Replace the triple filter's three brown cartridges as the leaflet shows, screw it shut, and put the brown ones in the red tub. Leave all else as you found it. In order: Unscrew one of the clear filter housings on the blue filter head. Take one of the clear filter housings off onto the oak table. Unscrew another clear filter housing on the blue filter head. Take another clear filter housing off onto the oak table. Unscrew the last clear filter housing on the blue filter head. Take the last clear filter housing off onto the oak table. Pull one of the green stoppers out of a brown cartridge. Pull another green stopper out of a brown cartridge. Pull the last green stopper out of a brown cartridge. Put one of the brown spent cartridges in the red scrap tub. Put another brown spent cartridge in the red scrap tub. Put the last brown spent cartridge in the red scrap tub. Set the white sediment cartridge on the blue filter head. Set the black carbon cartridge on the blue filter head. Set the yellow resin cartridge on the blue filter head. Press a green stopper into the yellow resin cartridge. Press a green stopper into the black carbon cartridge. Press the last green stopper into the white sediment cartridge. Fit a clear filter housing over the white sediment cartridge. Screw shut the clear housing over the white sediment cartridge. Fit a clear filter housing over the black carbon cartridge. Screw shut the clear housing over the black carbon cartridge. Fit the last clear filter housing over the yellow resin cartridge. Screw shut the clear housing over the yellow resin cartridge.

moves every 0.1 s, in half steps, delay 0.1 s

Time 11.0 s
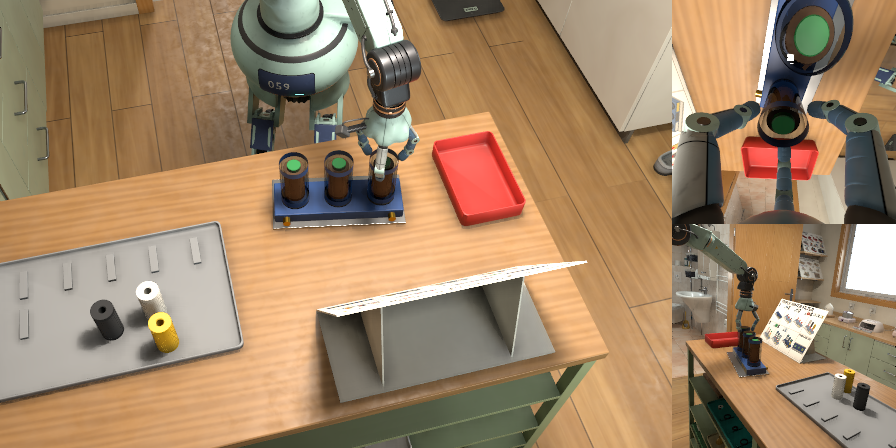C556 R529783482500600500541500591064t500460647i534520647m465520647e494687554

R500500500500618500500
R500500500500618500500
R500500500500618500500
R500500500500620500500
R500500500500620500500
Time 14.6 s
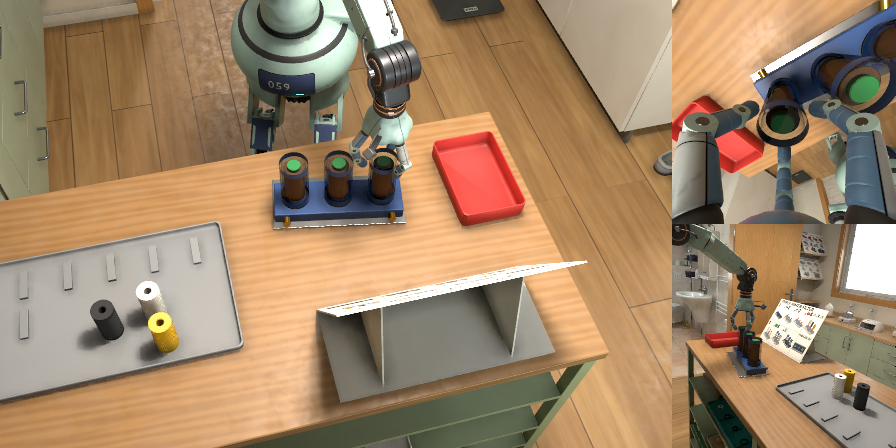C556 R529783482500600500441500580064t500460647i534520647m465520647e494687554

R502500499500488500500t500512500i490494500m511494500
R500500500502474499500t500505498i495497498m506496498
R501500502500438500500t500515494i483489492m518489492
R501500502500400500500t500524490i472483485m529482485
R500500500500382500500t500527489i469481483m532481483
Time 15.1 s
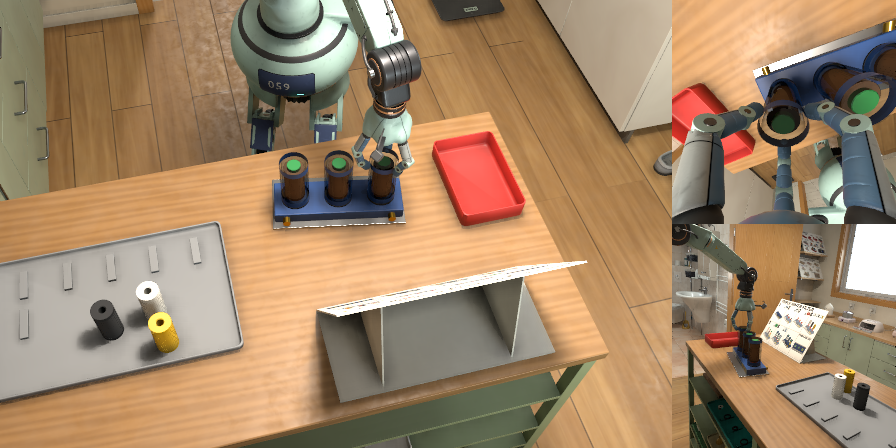C556 R529783481500600500417500555052t500466647i529517647m471517647e494687554

R500498500500380500500m531481483
R501498502501380502500
R501498502501380502500
R501498502500382500500
R501498502500380500500
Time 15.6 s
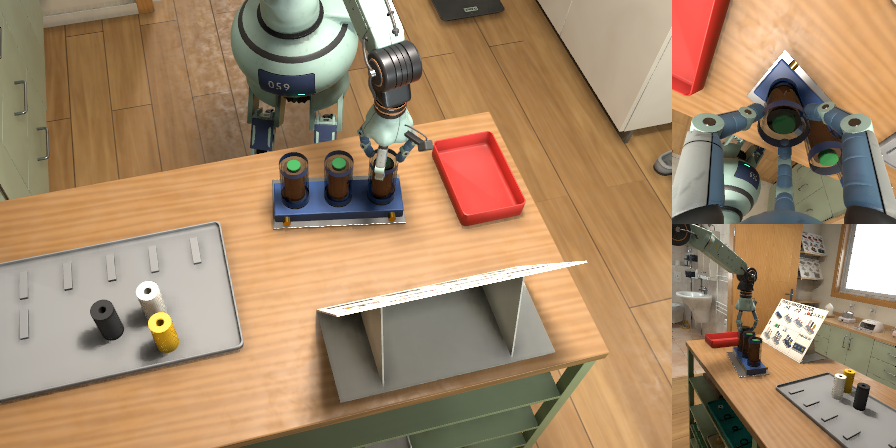C556 R529783481500600500414500450051t500467646i528517646m472518647e494687554

R501498502500378500500
R501498502500380500500
R499498503500382500500
R499498503501380502500
R499498503501380502500
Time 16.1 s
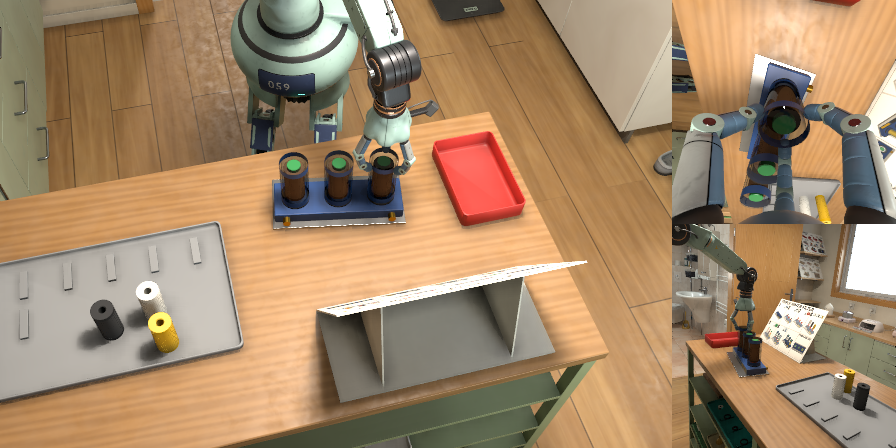C556 R529783481500600500508500400051t500467646i528517646m471518647e494687554

R501498502500382500500
R498498501500380500500
R498498501501382502500
R500498500501382502500
R498498501500380500500m530479483
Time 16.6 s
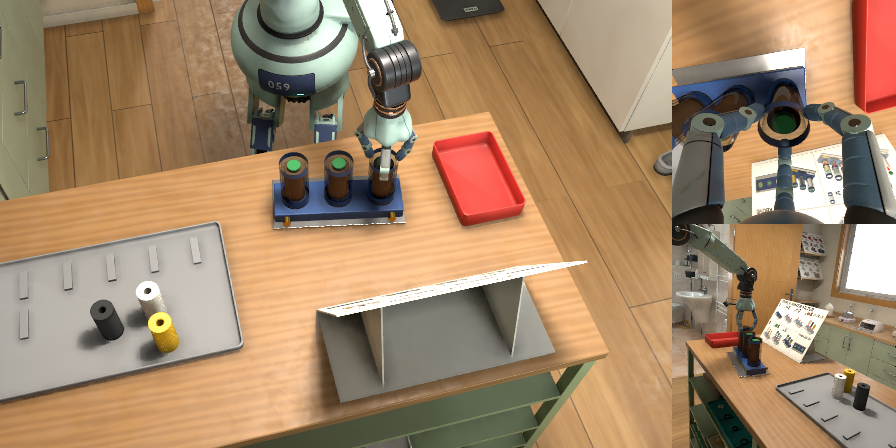C556 R529783481500600500593500463051t500467646i528517646m471518647e494688554

R498498501500378500500
R500498500498380501500
R500498500498382501500
R500498500500380500500
R500498500501378502500
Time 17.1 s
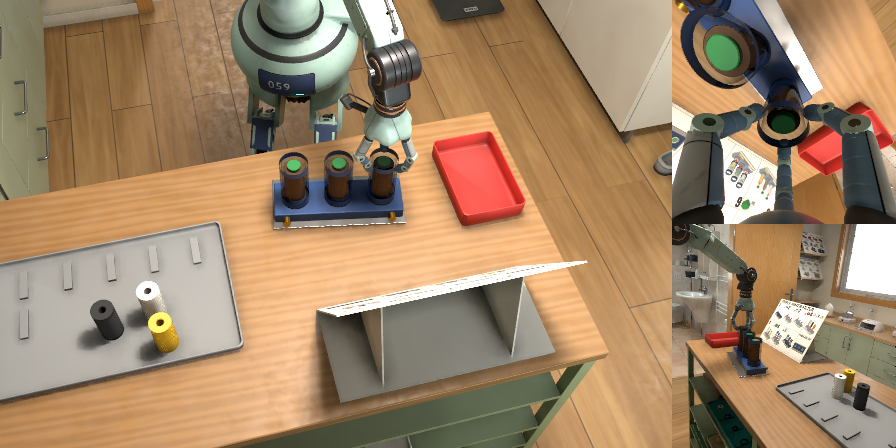C556 R529783482500600500574500567051t500466646i528517646m471517647e494687554

R500498500501378502500
R500498500500382500500
R500498500500390500500
R500498500500430500500i471480485
hold
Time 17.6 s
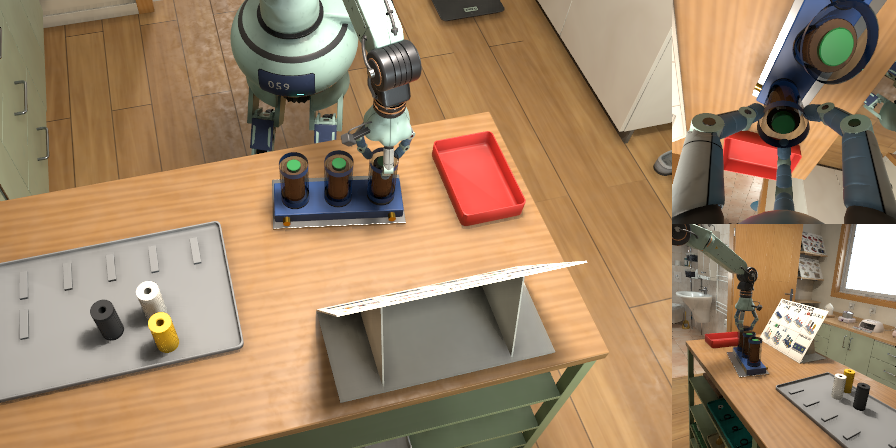C556 R529783481500600500478500598051t500466646i528517646m471517647e494687554

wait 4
R501498502
hold
hold
Rt500514496i484490494m517489494
R500498500500504500500t500501500i499500500m501500500
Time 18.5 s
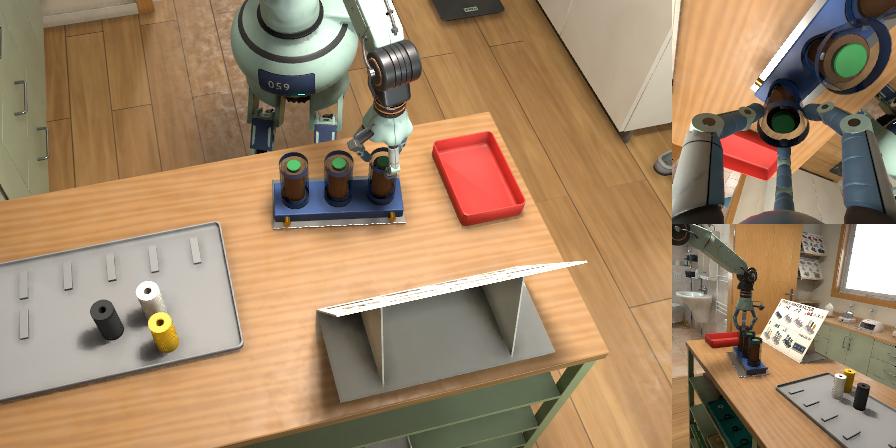C556 R529783481500600500474500597051t500466646i528517646m471517647e494687554

R500498500500512500500t500498500i502501500m498501500
R500498500500526500500t500496500i503502500m496502500
R500498500500562500500t500495500i505503500m495502500
R500500500500598500500t500495500i505503500
R500500500500616500500t500498500i503502500
